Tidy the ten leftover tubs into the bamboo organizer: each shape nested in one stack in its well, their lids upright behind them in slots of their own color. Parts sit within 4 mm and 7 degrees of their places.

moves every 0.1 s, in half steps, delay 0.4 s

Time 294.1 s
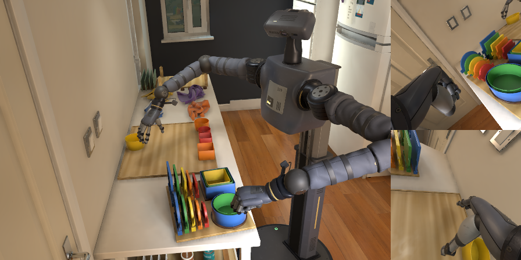C527 R435693617501600499438500421096t515482620i521609623m504612622r488613619l472610598e507622685 L525682458469594514594533487000t521456580i517453624m506457575r490460566l478462560e637619446

R430514568500522500500e475512469
R433512565499520502500e475514465
R449510551501516503500
R466506534502512501500
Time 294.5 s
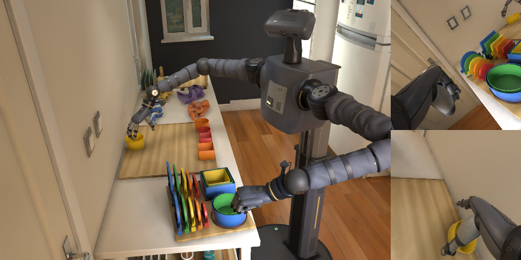C527 R418696633501600500425500434096t515482620i521609623m504612622r488613619l472610598e505625683 L525682458469594514594533487000t521456580i517453624m506457575r490460566l478462560e637619446

R483504517502506501500
R493500508
Rr499500500l496504498
Rl495504498
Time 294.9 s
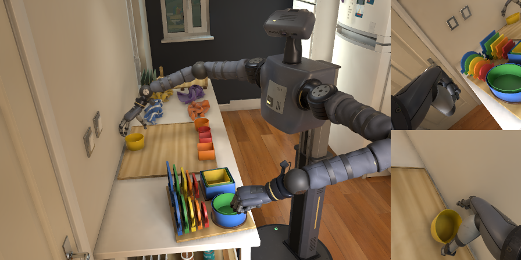C527 R406698645501600499417500444096t515482620i521609623m504612622r488613619l473609599e499628676 L525682458469594514594533487000t521456580i517453624m506457575r490460566l478462560e637619446

R495502502l494505497
R495512502
R495526502l493504497
R493536502l493505497
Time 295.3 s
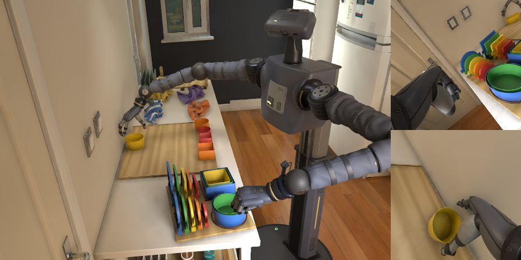C527 R405699646500600500416500445096t515482620i521609623m504612622r488612619l475606600e498629674 L525682458469594514594533487000t521456580i517453624m506457575r490460566l478462560e637619446

R491540501l493506496
R494534500l493507495
R494528498t500504502i500493502m500496502r500496502l495499501
R493520497t500511504m500489503r500489503l498496502
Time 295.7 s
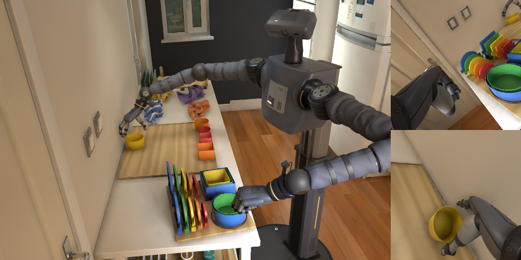C527 R405702647499600500416500445096t515482620i521609623m504612622r487612619l474606601e498630673 L526682458469594514594533487000t521456580i517453624m506457575r490460566l478462560e637619446

Rt500505502i500498501m500501500r500492502l499497502
Rt500505501i500501500m500502499r500495501
Rt500510502i500497501m500503499
R501502498t500512503i500492502m500498500
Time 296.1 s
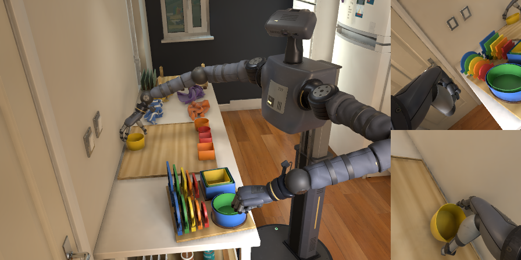C527 R405708647499600500416499446096t515484621i521604625m504610623r488610620l473604602e498634671 L526682458469594514594533487000t521456580i517453624m506457575r490460566l478462560e637619446

Rt500510503
Ri500491503m500498501
R500502500500500500500t501510502m500498501r500499500l499500500
Ri500491502
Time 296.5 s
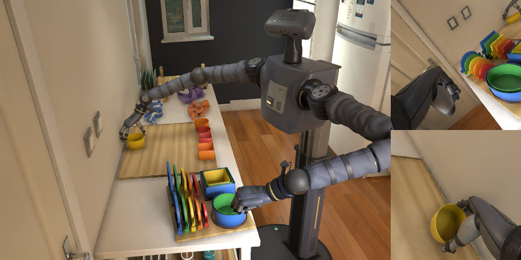C527 R404708647500600500416500446096t515488622i521604625m504609623r488603621l473601604e497635670 L525682458469594514594533487000t521456580i517453624m506457575r490460566l478462560e637619446

Rl499501500
Rt501510502i499492502r500499500
Rt501508502i499493502
R501500498t501506502m500501500
R507476498t500505501i499494502l500501500
R515448501i500494502
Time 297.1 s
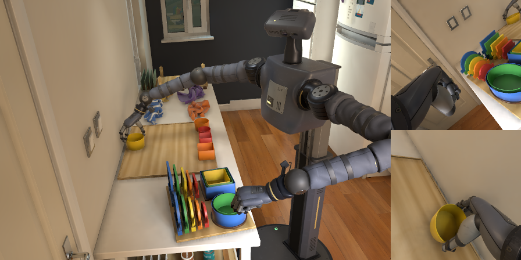C527 R404708647500600500416500446096t515488622i521603625m504606624r488602621l472601604e497635670 L525682458469594514594533487000t521456580i517453624m506457575r490460566l478462560e637619446

R520422503t500510503i500493502
R527416497t500509502i500491502m500499500e524450543
R538426478500498500500t500513503i500487502m500494501r500497500l500498501e529456543
R551446455500494500500t500515504i500487501r500495500l500496502e528466538
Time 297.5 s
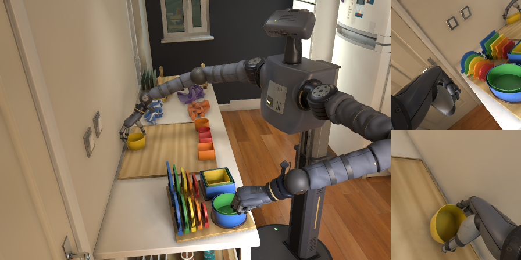C527 R405706647500600500416500446096t516486622i521602625m504606624r488601621l472600605e498633672 L525682458469594514594533487000t521456580i517453624m506457575r490460566l478462560e637619446

R562470436501490498500t501516504i499487501m500494501r500494500l500495503
R569486423499488497500t501513504i499489502m500498501
R573494418498488499500t501510503i499491502
R571492418500490500500t501508502i500492501m500500501
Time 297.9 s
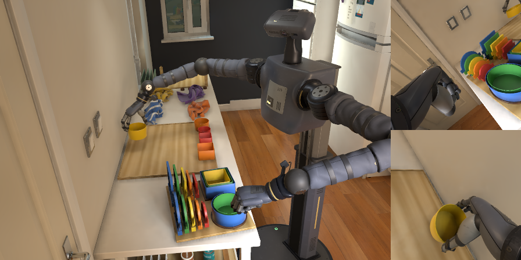C527 R410690645499600500416500445096t515488623i521602625m504605624r488601621l472601604e504623682 L525682458469594514594533487000t521456580i517453624m506457575r490460566l478462560e637619446

R571492418500490500500t501512503i499488502m500499500
R571494418498488499500t500516504i499487502m500498500e497492501
R571494418499488497500
R571492418501488498500
